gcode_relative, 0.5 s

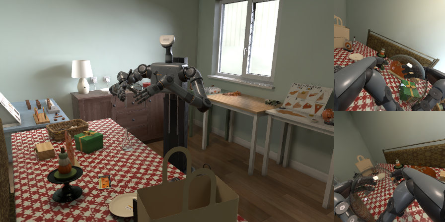R 590 -35 364, 15 81 -57, 98 -17 1, 96, tips 16 -21 118, 30 114 120, 6 109 124, -17 101 121. L 586 30 362, 16 -80 -58, -98 -20 0, 96, tips 17 20 118, 30 -118 117, 6 -114 122, -18 -105 121. Base. Camera 1980 869 715, -88 -40 -27, -42 91 1

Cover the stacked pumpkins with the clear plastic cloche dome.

T1 G91 G1 X0.2 Y1.2 Z-0.1 A0.0 B-0.1 C-0.2 S96.0
T1 M100 (thumb) 0.7 -1.0 -0.8
T2 G91 G1 X-0.2 Y0.3 Z-0.2
T2 M100 (middle) 0.0 0.0 -1.1
M100 (base) -0.1 0.0 13.4
